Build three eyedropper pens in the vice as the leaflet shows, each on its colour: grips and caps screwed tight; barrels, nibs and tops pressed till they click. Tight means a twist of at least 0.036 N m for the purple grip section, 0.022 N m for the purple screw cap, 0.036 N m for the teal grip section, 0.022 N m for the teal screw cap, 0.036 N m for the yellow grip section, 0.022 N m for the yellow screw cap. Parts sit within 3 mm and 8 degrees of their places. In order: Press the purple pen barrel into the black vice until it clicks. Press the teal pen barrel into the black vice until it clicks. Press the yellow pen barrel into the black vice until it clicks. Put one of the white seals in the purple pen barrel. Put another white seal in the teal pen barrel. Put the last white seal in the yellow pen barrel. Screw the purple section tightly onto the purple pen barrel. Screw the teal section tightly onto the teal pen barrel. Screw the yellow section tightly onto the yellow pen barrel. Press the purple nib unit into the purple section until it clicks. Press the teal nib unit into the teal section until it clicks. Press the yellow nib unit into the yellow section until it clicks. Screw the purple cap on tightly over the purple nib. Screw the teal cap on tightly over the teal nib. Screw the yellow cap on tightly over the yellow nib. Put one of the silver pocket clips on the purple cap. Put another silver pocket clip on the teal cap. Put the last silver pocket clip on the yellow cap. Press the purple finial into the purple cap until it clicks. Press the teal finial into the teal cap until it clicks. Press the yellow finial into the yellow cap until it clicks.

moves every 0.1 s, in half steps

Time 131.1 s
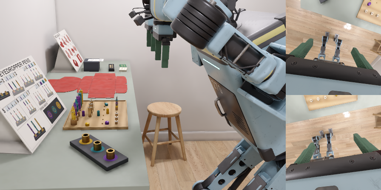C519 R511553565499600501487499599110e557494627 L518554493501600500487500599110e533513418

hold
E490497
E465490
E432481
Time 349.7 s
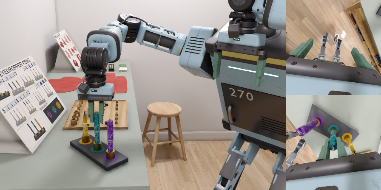C519 R464602474499600500401499516019e486530547 L566554441500600501429500571110e623513390

R500500500500608500500
R500502500500608498500
R500502500500608498500
R500502500500606500500
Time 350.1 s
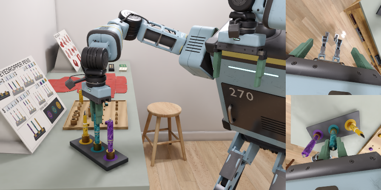C519 R464602474499600500444499583019e487527546 L566554441500600501429500571110e623513390

R500502502500606500500
R500502502500608498500e503492496
R500502500500608498500
R500502500500608500500
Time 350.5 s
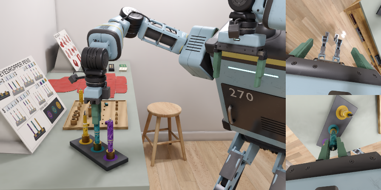C519 R464602474499600500522500597019e488524544 L566554441500600501429500571110e623513390

R500502500500606500500
R500502500500606500500
R500502500500606500500
R500502502500608500500e505488493
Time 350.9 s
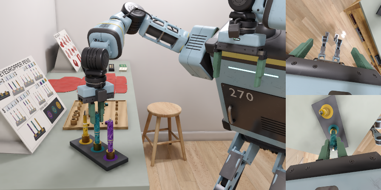C519 R464602474499600501586501551019e490520542 L566554441500600501429500571110e623513390

R500502502500604500500
R500502500500584500500
R500502500500560500500
R500502500500534500500
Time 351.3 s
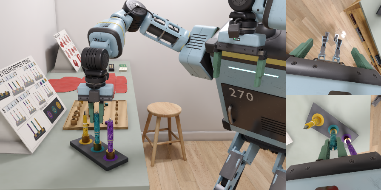C519 R464602474499600501600501497019e491517540 L566554441500600501429500571110e623513390

hold
hold
R500502500500478500508
R500502500500452500500
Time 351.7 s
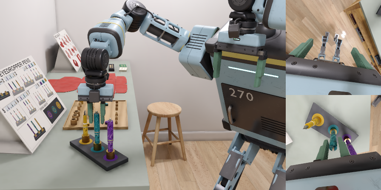C519 R464602474499600501600501506027e491517540 L566554441500600501429500571110e623513390

R500500500500428500500
R500498500500410500500
R500500500500402500500
R500500500500402500500
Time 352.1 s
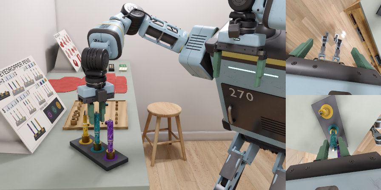C519 R464602474499600500574501567027e490521543 L566554441500600501429500571110e623513390

R500500500502402500500
R500500500502400500500
R500500498500400500500
R500500500500402498500
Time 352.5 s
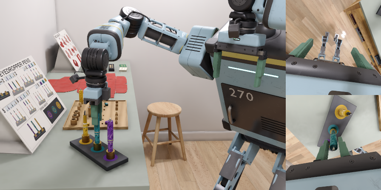C519 R464602474499600501508499600027e488524544 L566554441500600501429500571110e623513390

R500500500500402498500
R500500500500402500500
R500500500500400500500
R500500500500400500500
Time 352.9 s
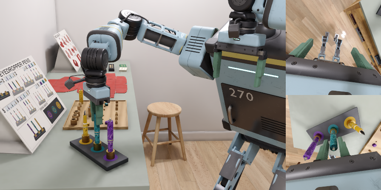C519 R464602474499600500438499578027e487527545 L566554441500600501429500571110e623513390

R500500500500402500500
R500500500500402500500
R500500500500400500500
R500500500500400500500
